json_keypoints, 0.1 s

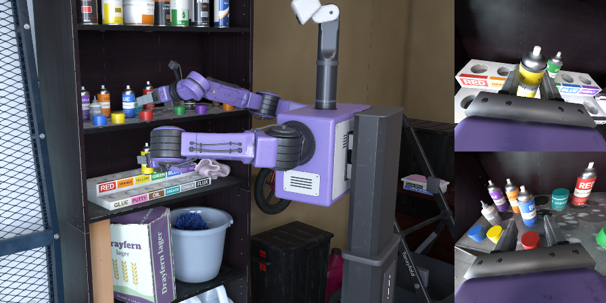R 641 113 1217, 96 1 -28, 1 -100 0, 55. L 675 87 1005, 94 -30 -17, -31 -95 0, 41. Base. Camera -499 1412 1422, 52 -83 -22, -85 -53 0
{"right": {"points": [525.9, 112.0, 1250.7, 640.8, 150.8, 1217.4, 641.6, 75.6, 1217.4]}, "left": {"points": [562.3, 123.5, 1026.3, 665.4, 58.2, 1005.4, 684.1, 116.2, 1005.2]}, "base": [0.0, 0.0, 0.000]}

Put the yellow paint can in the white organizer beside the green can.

{"right": {"points": [537.4, 114.7, 1252.6, 651.8, 155.1, 1219.5, 653.7, 80.0, 1219.7]}, "left": {"points": [568.6, 116.9, 1023.4, 674.0, 57.7, 1002.4, 689.0, 106.7, 1002.1]}}
